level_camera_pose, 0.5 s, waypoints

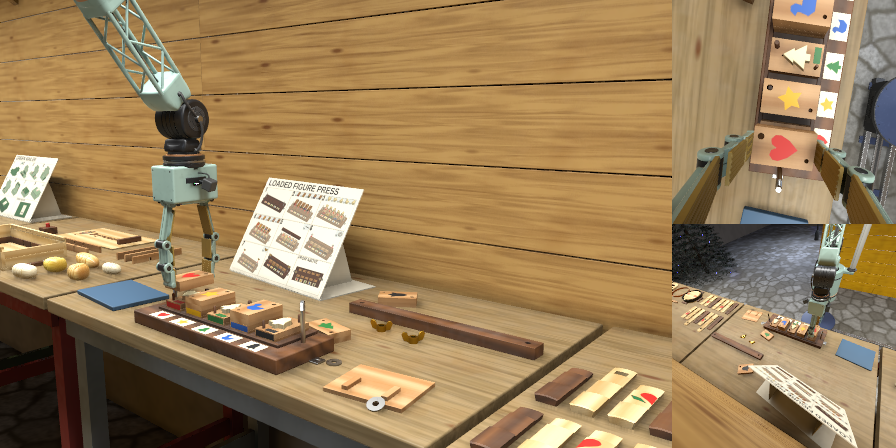R -330 356 1419, 0 100 0, -66 0 -75, 91. Base. Camera 1306, 0 17 98, 100 1 0
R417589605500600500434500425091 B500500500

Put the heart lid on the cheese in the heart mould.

R417594605500600500434500425083
